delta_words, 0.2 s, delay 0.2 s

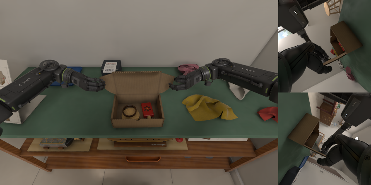R 157 385 439, -82 34 46, -49 0 -87, 36, tips 13 15 104, 20 64 105, 5 64 105, -8 34 55, -18 33 50. L -175 383 430, 80 34 49, -53 0 85, 37, tips 12 -15 104, 17 -64 105, 3 -64 105, -11 -65 102, -23 -66 92. Base. Head 0 46. Camera 547, 0 72 70, 100 0 0

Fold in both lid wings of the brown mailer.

R left 5 down 3 away 4t500499500i500500499m500500499r500500500l500500500 L right 11 down 4 away 8 cw 1 open 1t500500500i500499500m500499500r500500500l500500500 B500500500
